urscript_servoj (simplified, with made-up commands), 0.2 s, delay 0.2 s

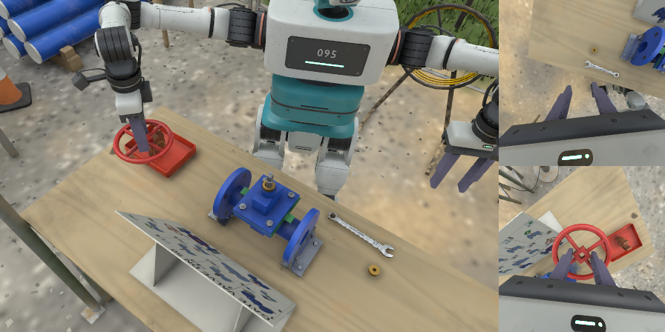R joints 126 70 -106 97 -76 106 94, 417 -414 312, 0 0 -100, -92 -39 0, 45. L joints 114 60 -91 104 -73 106 -134, 421 306 315, 0 0 -100, 0 -100 0, 50. Torso joints 353. Base. Camera 972 -75 962, -62 -8 -78, -17 99 3
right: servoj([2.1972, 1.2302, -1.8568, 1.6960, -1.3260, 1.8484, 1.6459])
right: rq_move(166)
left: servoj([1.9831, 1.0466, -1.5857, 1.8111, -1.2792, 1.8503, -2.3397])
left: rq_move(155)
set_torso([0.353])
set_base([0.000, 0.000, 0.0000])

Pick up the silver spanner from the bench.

right: servoj([2.1986, 1.2254, -1.8555, 1.6937, -1.3242, 1.8521, 1.6481])
right: rq_move(186)
left: servoj([1.9836, 1.0507, -1.5849, 1.8155, -1.2804, 1.8483, -2.3395])
set_base([0.005, 0.000, -0.2042])
